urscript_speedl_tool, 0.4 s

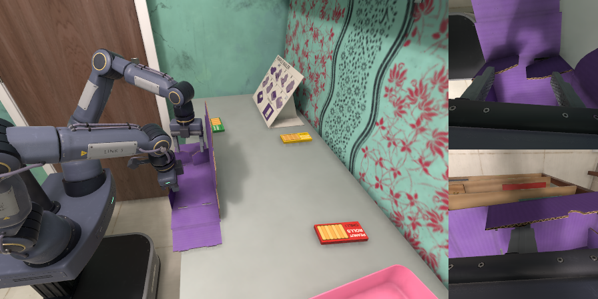R -184 546 561, 5 98 21, -18 -20 96, 0. L -155 522 746, 0 100 0, 100 0 -4, 83. Base. Camera 1402, -3 58 81, 100 4 0

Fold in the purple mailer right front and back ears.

speedl(in_tool([-0.106, -0.091, -0.089, -0.38, 0.00, 0.17]), a=5) # right
rq_move(255) # right
speedl(in_tool([0.000, -0.001, 0.000, 0.00, 0.00, 0.00]), a=5) # left
rq_move(61) # left
set_base([0.000, 0.000, 0.000])
